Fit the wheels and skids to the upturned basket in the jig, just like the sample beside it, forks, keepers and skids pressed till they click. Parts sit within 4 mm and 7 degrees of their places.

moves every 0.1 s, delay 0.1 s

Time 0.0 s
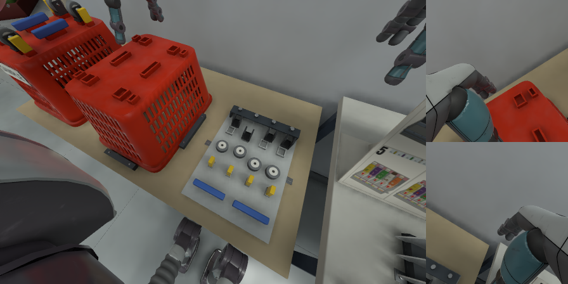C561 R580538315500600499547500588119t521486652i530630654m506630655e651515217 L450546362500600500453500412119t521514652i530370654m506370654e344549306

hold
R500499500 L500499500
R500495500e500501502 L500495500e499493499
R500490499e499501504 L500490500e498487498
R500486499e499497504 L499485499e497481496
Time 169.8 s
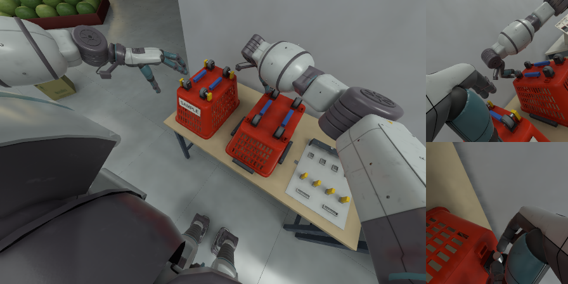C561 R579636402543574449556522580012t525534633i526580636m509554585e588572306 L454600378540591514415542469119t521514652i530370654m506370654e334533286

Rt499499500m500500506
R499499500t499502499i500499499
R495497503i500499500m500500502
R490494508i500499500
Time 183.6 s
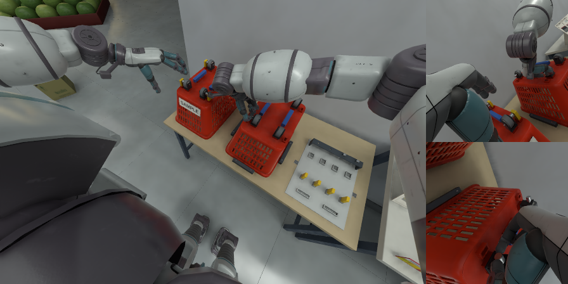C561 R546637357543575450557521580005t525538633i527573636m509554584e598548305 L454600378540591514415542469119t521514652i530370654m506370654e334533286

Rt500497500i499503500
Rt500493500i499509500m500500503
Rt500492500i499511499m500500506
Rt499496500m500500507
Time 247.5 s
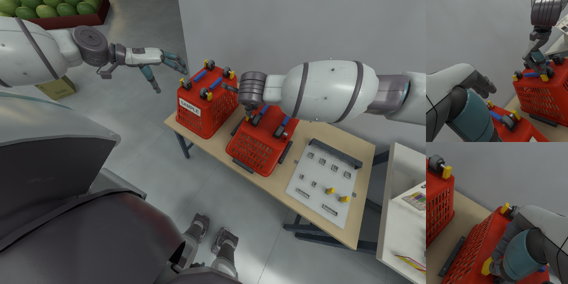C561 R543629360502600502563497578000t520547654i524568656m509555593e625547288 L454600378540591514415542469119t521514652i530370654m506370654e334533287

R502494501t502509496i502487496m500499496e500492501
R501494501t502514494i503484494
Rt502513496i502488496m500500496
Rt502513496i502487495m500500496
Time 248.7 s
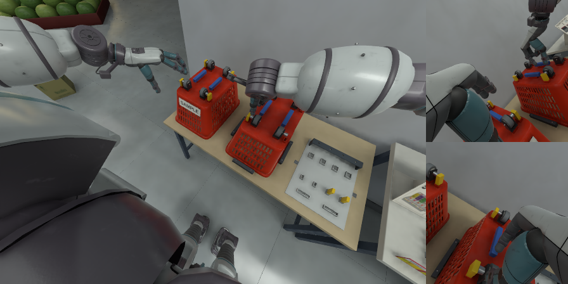C561 R548618355502600502563497578022t521528653i522588655m509554593e630539281 L454600378540591514415542469119t521514652i530370654m506370654e334533286

R544494470e535493453
R546497469499499501500e534496448
R546502468e532499445
R546507468e529502444
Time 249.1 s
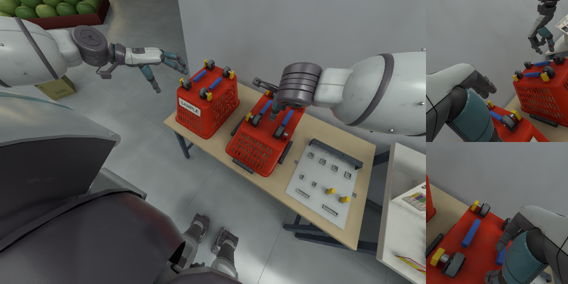C561 R566614343502600502562497578024t521527653i522589655m509554593e644535262 L454600378540591514415542469119t521514652i530370654m506370654e334533286

R545509469e525503443
R545514469499500500500e522505442
R544516470e519506441
R544519470e515508441
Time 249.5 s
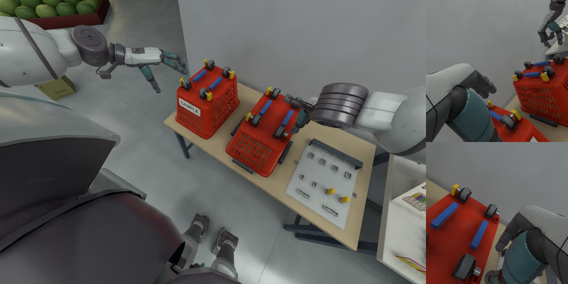C561 R585618330501600502562498579024t521527653i522589655m509554593e656536237 L454600378540591514415542469119t521514652i530370654m506370654e334533286

R543520470e512509441
R542523471499499501500e509509442
R541525472e506509445
R540527472e503509447
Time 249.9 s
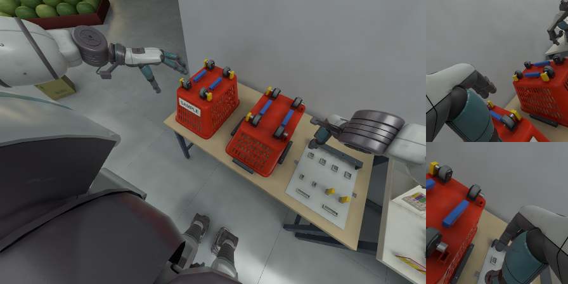C561 R603626317500600501561499579024t521527653i522589655m509554593e661540213 L454600378540591514415542469119t521514652i530370654m506370654e334533286

R539529473e500509451
R538531474e498508456
R538533475500500500500e497508460
R536535475e496508465
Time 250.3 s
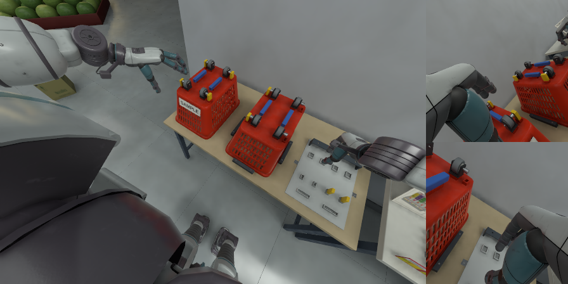C561 R618637308500600500561500579024t521527653i522589655m509554593e661543192 L454600378540591514415542469119t521514652i530370654m506370654e334533286

R535537476e496507470
R534539477500500501500e496507476
R532540478e497506480
R531540480500499500500
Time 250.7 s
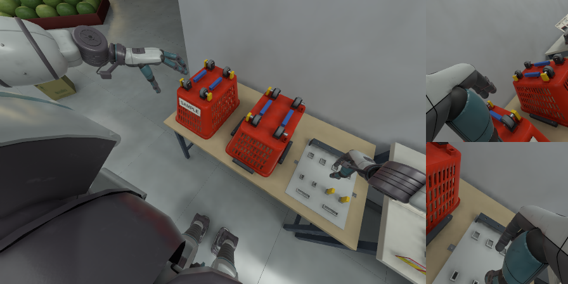C561 R634654296499600500561501580024t521527653i522589655m509554593e660546180 L454600378540591514415542469119t521514652i530370654m506370654e334533286

R529540481
R525538483
R521534486
R517529489
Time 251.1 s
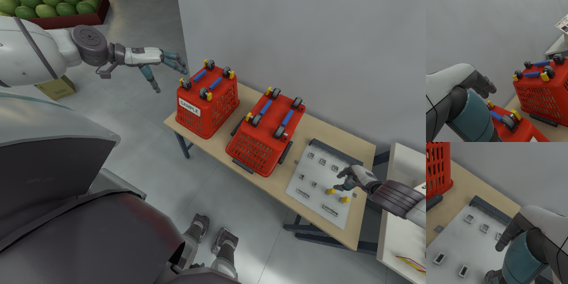C561 R646670288499600499560501580024t521527653i522589655m509554593e658550176 L454600378540591514415542469119t521514652i530370654m506370654e334533286

R514525491
R510521493e500505505
R508516494e501502505
R505509496
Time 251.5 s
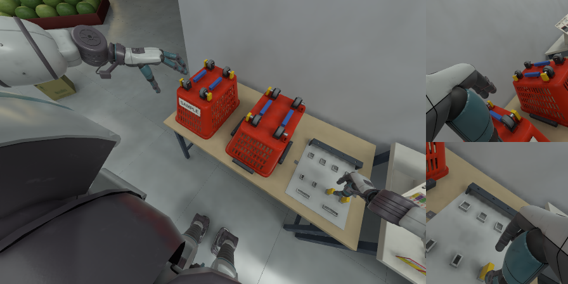C561 R652682284499600500560501580024t521527653i522589655m509554593e658553177 L454600378540591514415542469119t521514652i530370654m506370654e334533286

hold
hold
hold
R500503500500500501500
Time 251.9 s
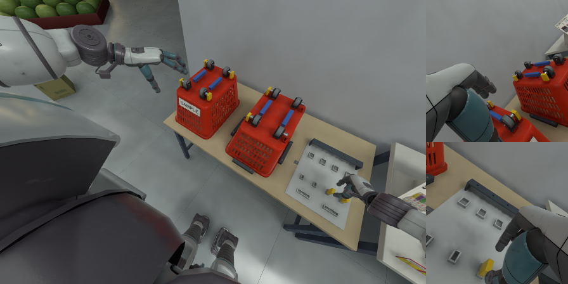C561 R654684282499600500560501580024t521527653i522589655m509554593e658553177 L453600378540591514415542469119t521514652i530370654m506370654e334532286

R500506501
R500510500
R500512500
R500513500
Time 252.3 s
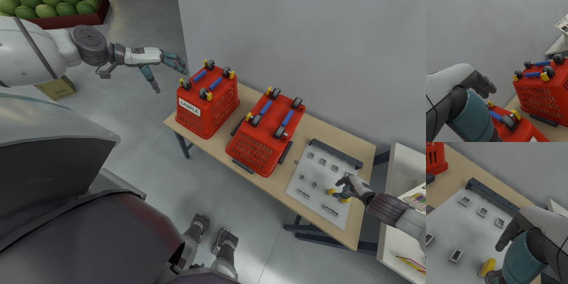C561 R653686283498600500560501580024t521527653i522589655m509554593e659554178 L453600378540591514415542469119t521514652i530370654m506370654e334533286

R500512500
R500511499
R500507500
R500504500
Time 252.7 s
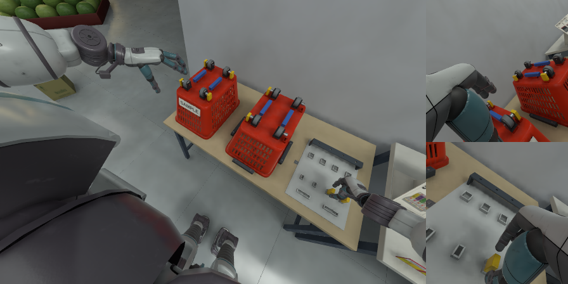C561 R654691282498600500560501580024t521527653i522589655m509554593e659556181 L453600378540591514415542469119t521514652i530370654m506370654e334533286

hold
hold
hold
R500501499t500505500i500496500
R500502499t500507500i501495500
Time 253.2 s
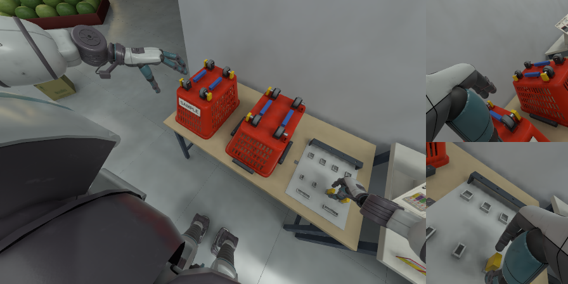C561 R654692282498600500560501580024t521527653i522589655m509554593e659557181 L453600378540591514415542469119t521514652i530370654m506370654e334533286

Ri501495500
Rt500505500i501495500
Rt500504500i500495500
Rt500504500i500495500
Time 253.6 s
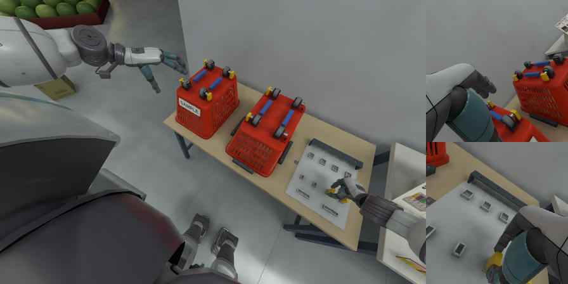C561 R654693282498600500560501580014t522534653i523583655m509554593e659557181 L453600378540591514415542469119t521514652i530370654m506370654e334533286

Rt500504500i500495500
Rt500501500i500499500
Rt500505498i501494498m500500498
Rt501511497i502489497m500499496
R500499500t501514496i502487496
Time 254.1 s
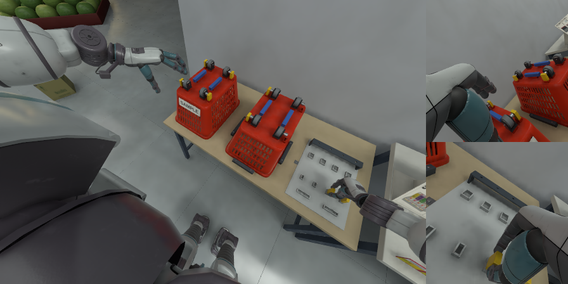C561 R654692282498600500560501580010t522536653i523579655m509554592e659557181 L453600378540591514415542469119t521514652i530370654m506370654e334533286

R500494500m500500496
R500487500t501514496i502487496m500500496
R499478502m500500496
R497471506m500500496
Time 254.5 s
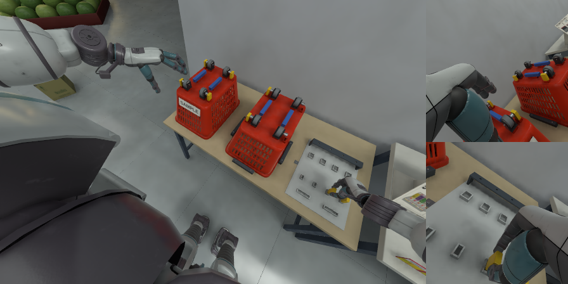C561 R654690282498600500560501580008t521537653i523578655m509554587e658556180 L453600378540591514415542469119t521514652i530370654m506370654e334533286

R495465514e501485497
R491461522t502513497m500500496
R489458530500500500500
R487458532
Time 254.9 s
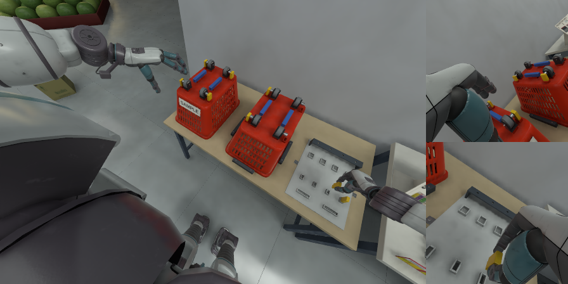C561 R652676288499600500560501580008t521538653i524578655m509554583e659551178 L454600378540591514415542469119t521514652i530370654m506370654e334533286

R486458536m500501498
R485459537500501499500e504490524
R484461538e504489529
R484461540m500502499e504488530
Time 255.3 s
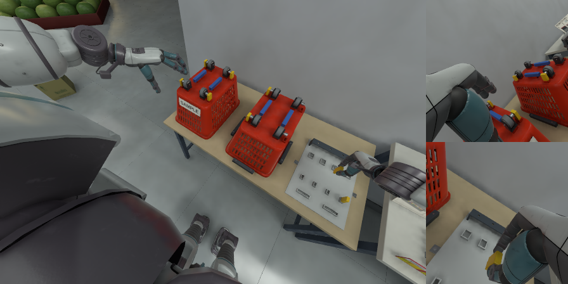C561 R646659302499600500561500580008t521537653i524578654m509554579e660547184 L454600378540591514415542469119t521514652i530370654m506370654e334533286

R484463541500500500500e503489533
R484464541e502488535
R483465542501501499500e501488538
R482467543e499488541
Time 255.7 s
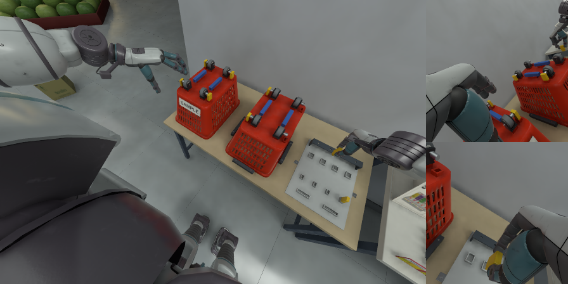C561 R639643319499600501561500579009t521537653i524578654m509556578e661542198 L454600378540591514415542469119t521514652i530370654m506370654e334533286

R481469544e497488543
R482468546e495486545
R481474546e493488547
R480477548500501499500e491490549
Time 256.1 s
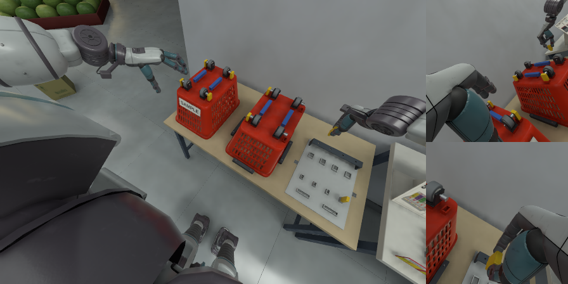C561 R632629338500600501561499579009t521537653i524578654m509556578e660537216 L454600378540591514415542469119t521514652i530370654m506370654e334533287

R480480549501501499500e488491549
R481488548e487495548
R482495544e486499544
R484503538e486503539
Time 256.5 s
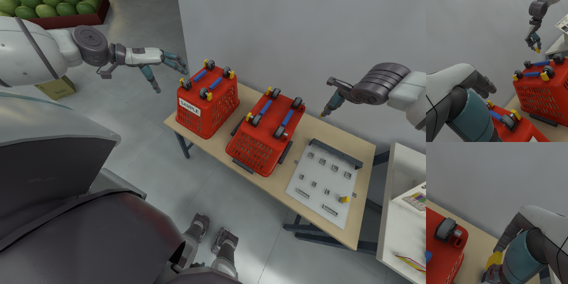C561 R624621358501600502562498578009t521537653i524578654m509556578e656533236 L454600378540591514415542468119t521514652i530370654m506370654e334533286

R488508530e488505531
R491513522e490508524
R494514515e493509517
R496510510e495506511
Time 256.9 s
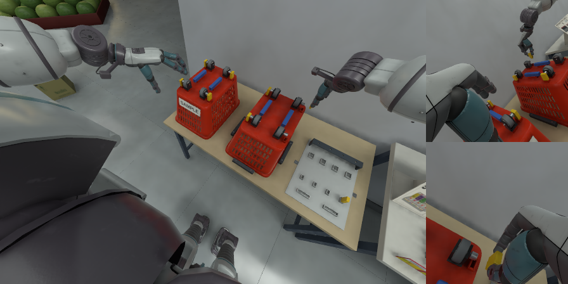C561 R618624371501600501562499578009t521537653i524578654m509556578e650535250 L454600378540591514415542468119t521514652i530370654m506370654e334533286

R498508504
Rt503514496
R500500500
hold
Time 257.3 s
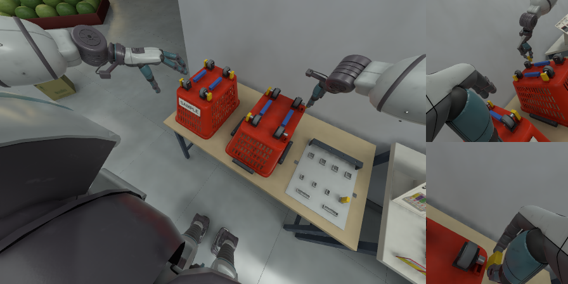C561 R617627374501600502562498578009t522537653i524578654m509556578e649537253 L454600378540591514415542469119t521514652i530370654m506370654e334533286

hold
R499503500
R498506501499501501500
R498508501
